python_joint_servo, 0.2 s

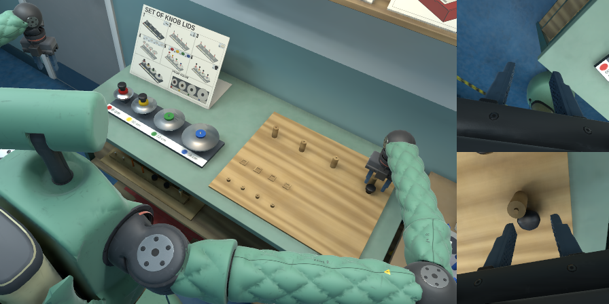R joints 104 67 -114 93 95 -78 25, 777 -553 63, 0 1 -100, 0 -100 -1, 48. L joints 104 106 -93 122 92 -101 46, 450 664 182, 0 0 -100, 48 -88 0, 48. Torso joints 596. Base. Camera -149 -532 1124, 54 34 -77, 57 -82 4
right.servo_j([1.812, 1.167, -1.986, 1.628, 1.659, -1.365, 0.434])
right.gripper.move(0.048)
left.servo_j([1.816, 1.843, -1.624, 2.137, 1.613, -1.755, 0.799])
left.gripper.move(0.048)
torso.move(0.596)
base.move(0.000, 0.000, 0.000)

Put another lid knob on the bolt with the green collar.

right.servo_j([1.806, 1.167, -1.986, 1.627, 1.656, -1.359, 0.434])
